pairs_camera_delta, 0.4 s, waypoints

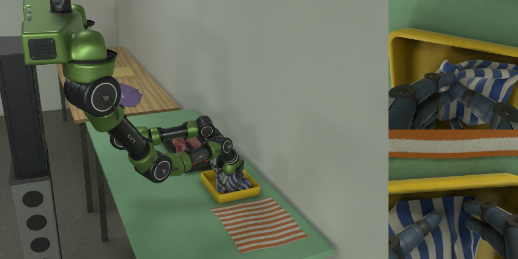R 158 252 1774, -5 89 46, -92 14 -37, 27, tips 0 -23 145, 12 21 146, -12 22 147. L 120 184 1848, 5 94 34, 89 -20 41, 0, tips 0 4 142, 12 -6 145, -12 -3 144. Base. Camera 1014, 3 -90 -43

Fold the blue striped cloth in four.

R: position x=+0 y=+7 z=+3 grip=+1 thumb thumb_x=+0 thumb_y=-1 thumb_z=+0 index index_x=+0 index_y=+0 index_z=+0 middle middle_x=+0 middle_y=+0 middle_z=+0 | L: position x=+0 y=+0 z=+0 thumb thumb_x=+0 thumb_y=-7 thumb_z=-3 index index_x=+0 index_y=+10 index_z=-4 middle middle_x=+0 middle_y=+5 middle_z=-2 | base forward=+0 left=+0 turn_left=+0.0
